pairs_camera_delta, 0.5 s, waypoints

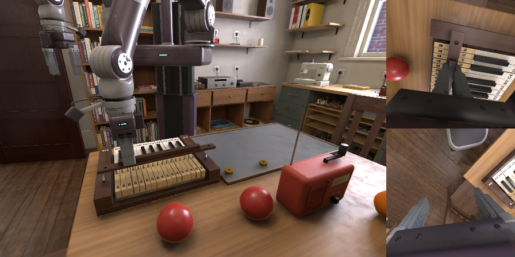R -449 -203 631, -1 93 37, 96 11 -25, 94. L -161 74 447, 1 93 37, -39 -34 86, 13. Base. Camera 341, 1 -93 -36

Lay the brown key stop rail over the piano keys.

R: position x=+1 y=+0 z=+0 | L: position x=-10 y=+9 z=-1 rotation rx=-0.4 ry=+0.0 rz=+0.1 grip=-13 | base forward=+0 left=+0 turn_left=-0.1
